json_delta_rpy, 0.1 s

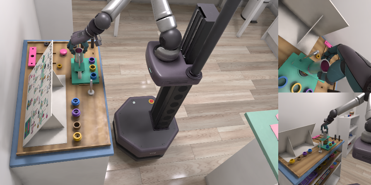R 522 -56 180, 0 -12 -99, 100 0 0, 36, tips 15 20 124, 24 70 125, 6 72 125, -10 43 56, -22 42 51. Base. Camera 546 880 1116, -25 -55 -79, -97 19 17

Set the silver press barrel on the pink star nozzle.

{"arm": {"grip": 0.39, "thumb": {"thumb_x": 0.2, "thumb_y": -6.2, "thumb_z": 0.5}, "index": {"index_x": 0.6, "index_y": 3.6, "index_z": 0.5}, "middle": {"middle_x": 0.0, "middle_y": 4.1, "middle_z": 0.6}}}
